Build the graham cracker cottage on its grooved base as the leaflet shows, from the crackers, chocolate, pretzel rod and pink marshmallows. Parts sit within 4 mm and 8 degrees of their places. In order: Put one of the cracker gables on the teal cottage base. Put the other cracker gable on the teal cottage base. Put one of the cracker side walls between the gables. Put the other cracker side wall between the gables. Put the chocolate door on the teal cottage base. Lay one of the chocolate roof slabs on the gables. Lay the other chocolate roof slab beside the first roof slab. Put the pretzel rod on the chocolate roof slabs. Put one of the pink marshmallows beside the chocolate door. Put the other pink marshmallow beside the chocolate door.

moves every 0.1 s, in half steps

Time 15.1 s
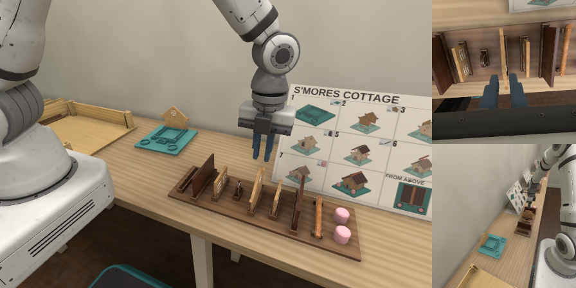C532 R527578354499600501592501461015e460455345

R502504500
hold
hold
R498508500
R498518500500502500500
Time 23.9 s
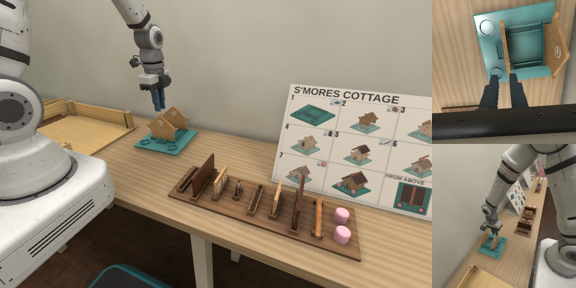C532 R450577430500600500542500591018e423447378

R541492451500534500500
R545504443500538500500
R548508440500540500500
R551508439500542500500
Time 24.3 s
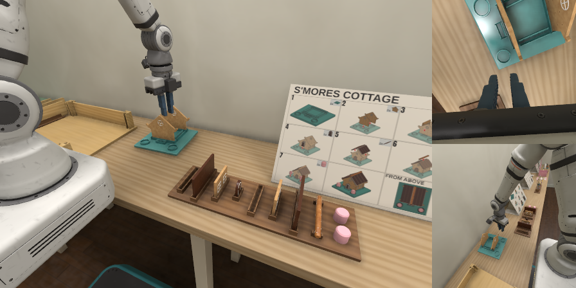C532 R459578419500600501565500576018e426445372

R549508438498542500500
R548508440498540500500
R548510440500540500500
R550510441500540500500
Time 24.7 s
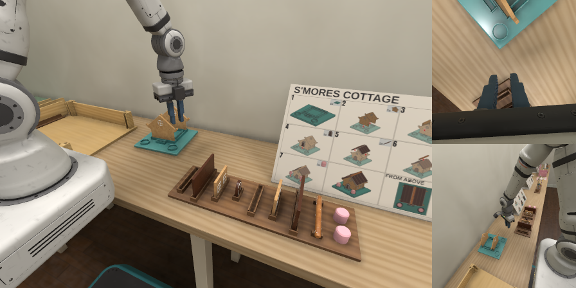C532 R469579406499600501584500554018e430445368

R548510440500540500500
R548508440498540500500
R548508440498542500500
R548508440498542500500
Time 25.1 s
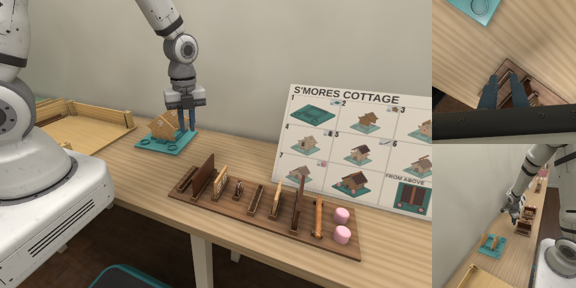C532 R479581394499600501596501528018e436445363

R548510440500540498500
R548508440500540498500
R548508440498540500500
R550508441498540500500
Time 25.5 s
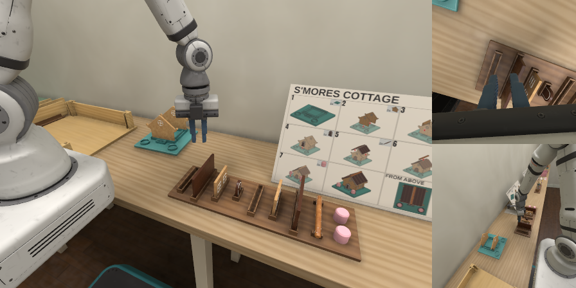C532 R489583382500600501600500500018e442446359

R550510441498540500500
R548508440500540500500
R546510442500540500500
R542516449500536500500
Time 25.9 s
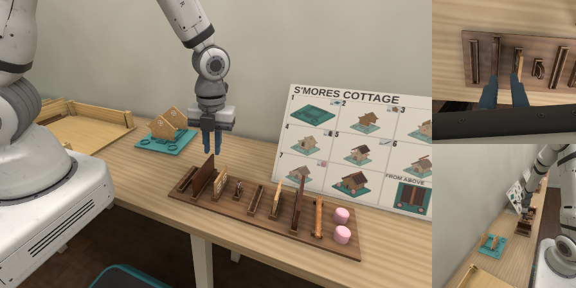C532 R498585370500600501596501472018e448448354

R536522457498528500500
R524524471498520500500
R515522483499512498500
R506518493
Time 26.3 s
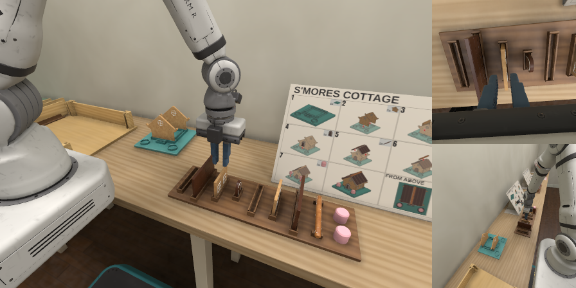C532 R503590365500600500592500460018e454452352

R500510498
R500502500500500500500
hold
R500500500
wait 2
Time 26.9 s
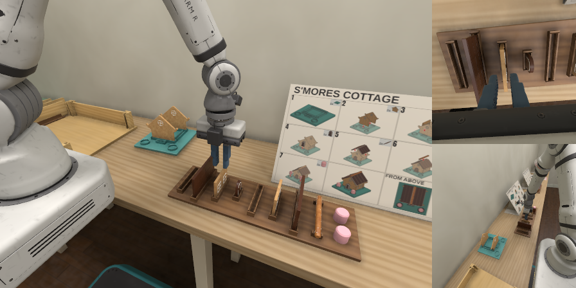C532 R503591365500600500592500460018e455452352

R500508500
R500518500
R500532498
R500542498501498502500
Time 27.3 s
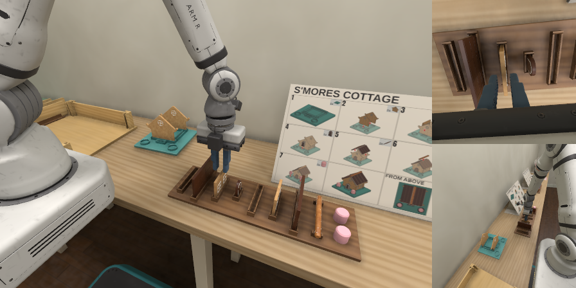C532 R503595364500600500592500460018e458454353

R500544500
R500538500500500500500
R500524500
R498512500
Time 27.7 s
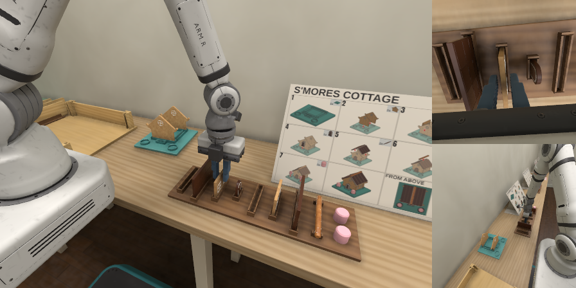C532 R503602364500600501592501460018e464459354

R500504500
hold
hold
R500500500500500500497
R500500500500500500496
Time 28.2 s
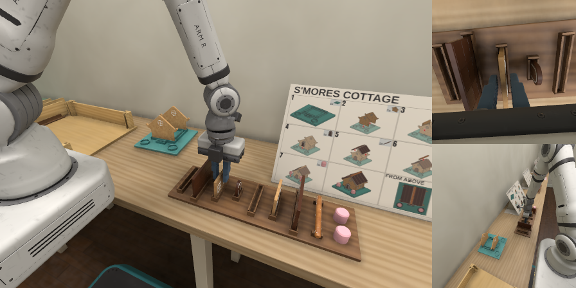C532 R503602364500600501592501460018e464459354

hold
R500500500500500500497
hold
R500500500500500500497
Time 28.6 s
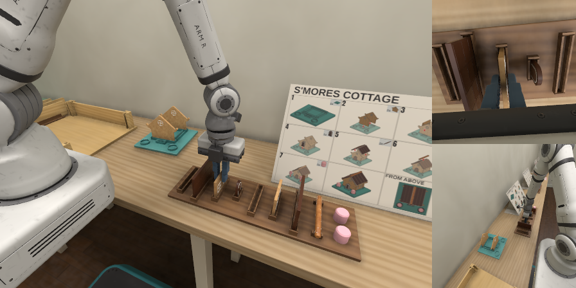C532 R503603364500600501592501460008e464459354

hold
R500498500500500500497
hold
hold
hold
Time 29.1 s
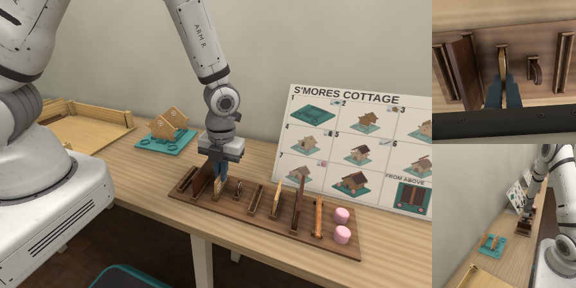C532 R503602364500600501592501460005e464459354

hold
R500494500500500500508
R500486500
R498466501
R495448503
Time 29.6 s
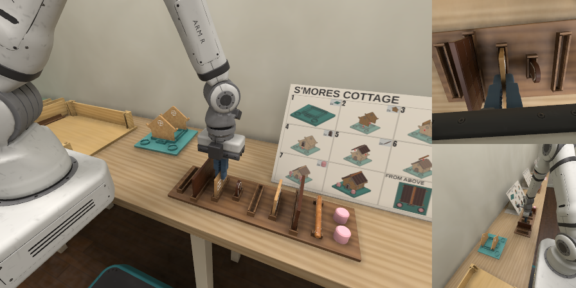C532 R503599365500600501592501460006e462457353

R488430514
R481420526
R468418544
R457422557500498502500
